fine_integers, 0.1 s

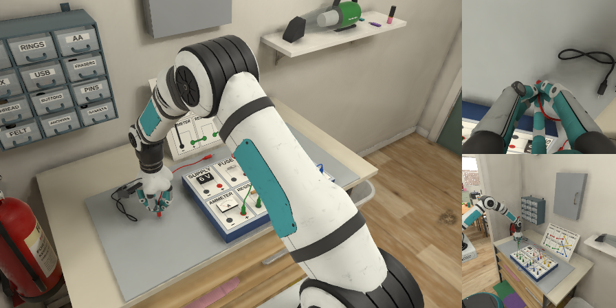R 648 81 61, -2 2 -100, 82 -58 -3, 2, tips 0 -9 145, 9 -5 148, 8 5 146, -5 7 146, -8 -3 146. Base. Camera -35 255 811, 66 -41 -63, -52 -85 1
64759,8057,6108,-27629,-14309,136,170,0,-866,14528,949,-494,14841,840,496,14596,-470,664,14588,-772,-277,14621,0,0,0

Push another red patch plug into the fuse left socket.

64714,8059,5909,-27623,-14296,177,0,0,83,14415,556,-121,14438,402,507,14554,-29,237,14457,-131,36,14274,-7,0,-2
